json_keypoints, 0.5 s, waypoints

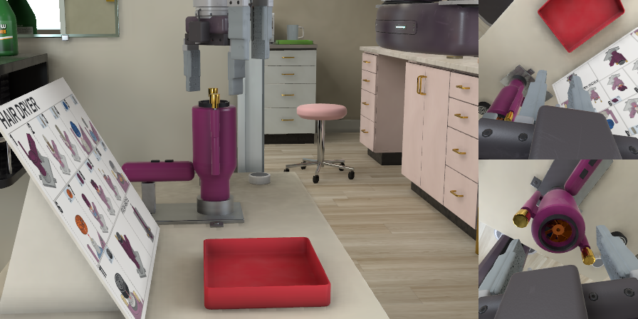R 462 -15 238, 0 1 -100, 71 -71 0, 94. L 417 233 312, 1 0 -100, 76 65 1, 30. Base. Camera 499 1253 361, -6 -98 -20, -100 7 0
{"right": {"points": [462.3, -15.7, 358.4, 422.0, 25.4, 238.7, 502.7, -55.1, 238.1]}, "left": {"points": [416.2, 232.6, 432.2, 436.0, 249.4, 312.4, 397.7, 216.9, 312.0]}, "base": [0.0, 0.0, 0.000]}

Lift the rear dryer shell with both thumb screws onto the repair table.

{"right": {"points": [461.8, -14.9, 313.5, 422.2, 26.0, 193.4, 502.9, -54.5, 193.5]}, "left": {"points": [416.5, 232.7, 432.1, 436.3, 249.4, 312.3, 398.0, 216.8, 311.9]}, "base": [-0.1, 0.1, 0.000]}
